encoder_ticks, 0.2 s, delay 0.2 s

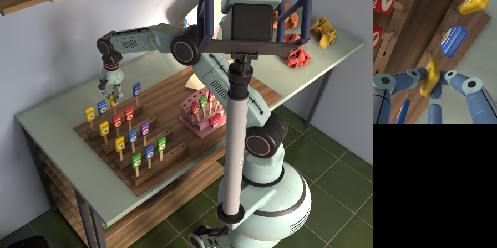R joints -17 40 69 0 61 16, 577 192 162, 1 5 -100, 100 1 1, 10, tips 0 -21 147, 8 5 147, -7 5 147. Torso joints 271. Base. Camera -436 800 1242, 48 -50 -73, -67 -74 6
1854,2506,2837,2054,2747,2228,10,0,-21,147,8,5,147,-7,5,147,271,0,0,2048

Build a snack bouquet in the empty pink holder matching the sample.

1870,2400,2943,2060,2745,2210,4,0,-5,140,-12,-7,134,11,-6,133,271,0,0,2048
